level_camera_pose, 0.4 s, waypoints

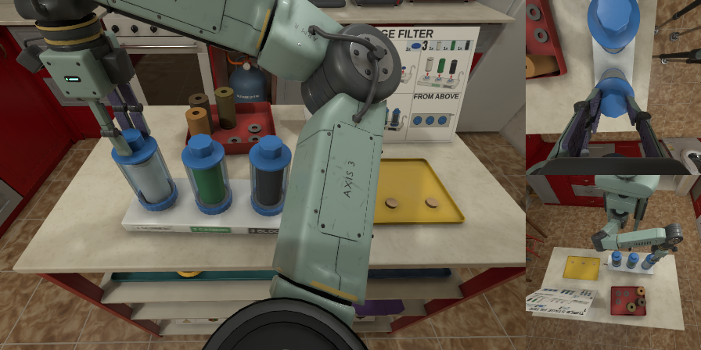R -227 259 322, 0 100 0, -3 0 -100, 40. Base. Head 13 48. Camera 473, 0 74 67, 100 0 0
R443565330500600500497500400040 B500500500 E500500

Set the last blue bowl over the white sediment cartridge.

R443565330500600500447500415030 E499500
